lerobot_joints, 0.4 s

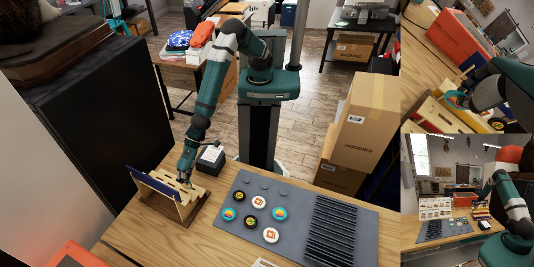R joints 22 41 98 -8 -4, 683 -241 1077, 18 -13 -97, 93 -31 22, 3, tips 15 37 124, 24 54 126, 6 55 125. Torso joints 782. Base. Camera 1194 41 1845, -69 -26 -68, -23 96 -13
{"j1.pos": 22.3, "j2.pos": 40.9, "j3.pos": 97.7, "j4.pos": -8.1, "j5.pos": -4.5, "grip.pos": 3, "thumb_x.pos": 14.9, "thumb_y.pos": 36.8, "thumb_z.pos": 124.1, "index_x.pos": 24.2, "index_y.pos": 54.1, "index_z.pos": 125.7, "middle_x.pos": 6.3, "middle_y.pos": 55.1, "middle_z.pos": 125.4, "t1.pos": 781.6, "forward.pos": 0.0, "left.pos": 0.0, "turn_left.pos": 0.0}

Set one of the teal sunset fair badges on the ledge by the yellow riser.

{"j1.pos": 24.2, "j2.pos": 45.9, "j3.pos": 88.6, "j4.pos": -6.3, "j5.pos": -5.7, "grip.pos": 0, "thumb_x.pos": 15.9, "thumb_y.pos": 43.5, "thumb_z.pos": 122.2, "index_x.pos": 23.4, "index_y.pos": 50.5, "index_z.pos": 124.4, "middle_x.pos": 5.8, "middle_y.pos": 51.1, "middle_z.pos": 123.5, "t1.pos": 781.6, "forward.pos": 0.1, "left.pos": 0.0, "turn_left.pos": 0.0}
